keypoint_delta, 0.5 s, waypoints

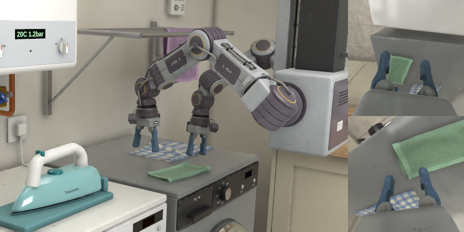R 96 472 1928, -8 99 -8, -69 -11 -72, 54. L -69 411 1726, 0 100 0, -75 0 66, 66. Base. Camera 1383, 1 18 98, 100 -4 0

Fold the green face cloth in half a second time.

R496548498500500501502500499 L500500500500500500500500500
